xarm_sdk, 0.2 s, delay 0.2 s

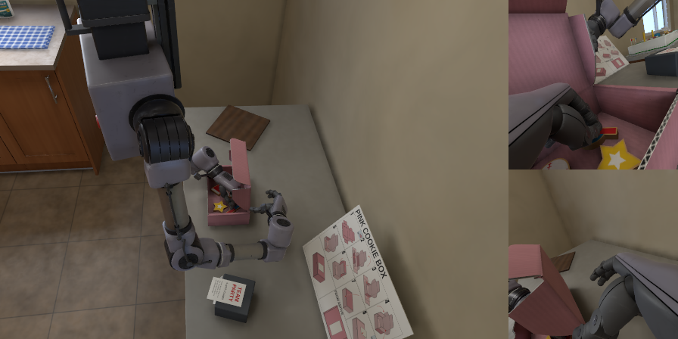R 362 -120 159, -35 71 -61, 90 44 0, 78, tips 15 0 124, 25 93 125, 5 93 125, -11 40 66, -27 37 59. L 286 -20 30, -1 -48 -88, -69 64 -34, 0, tips 14 -46 122, 21 -51 126, 5 -47 123, -12 -42 58, -27 -39 53. Base. Camera -27 -800 1252, 29 58 -76, 93 -36 8
right.set_servo_cartesian([362.3, -120.0, 158.8, 179.8, -52.2, 116.2])
right.set_gripper_position(693)
right.move_thumb(15.1, -0.2, 124.1)
right.move_index(24.7, 92.9, 125.5)
right.move_middle(5.0, 93.3, 125.2)
right.move_ring(-11.3, 40.3, 65.6)
right.move_little(-27.0, 37.4, 59.1)
left.set_servo_cartesian([285.9, -20.1, 30.1, -158.5, -19.6, -140.5])
left.set_gripper_position(0)
left.move_thumb(14.4, -46.5, 121.9)
left.move_index(20.8, -51.3, 125.5)
left.move_middle(5.0, -47.1, 123.3)
left.move_ring(-11.7, -42.2, 57.7)
left.move_little(-27.5, -39.1, 52.8)
base.move(0.0, 0.0, 0.0)

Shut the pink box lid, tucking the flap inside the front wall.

right.set_servo_cartesian([362.9, -119.3, 158.2, 179.7, -51.9, 116.6])
right.set_gripper_position(695)
right.move_thumb(15.0, -0.5, 124.0)
right.move_index(24.8, 92.4, 125.5)
right.move_middle(5.0, 92.7, 125.1)
right.move_ring(-11.5, 40.3, 65.7)
right.move_little(-27.4, 37.2, 58.4)
left.set_servo_cartesian([286.4, -18.1, 28.6, -158.7, -19.6, -140.4])
left.move_thumb(18.8, -71.7, 106.5)
left.move_index(19.8, -34.5, 117.6)
left.move_middle(5.0, -35.5, 116.3)
left.move_ring(-11.7, -43.4, 55.2)
left.move_little(-27.6, -40.5, 50.5)
base.move(-0.1, 0.1, 0.0)
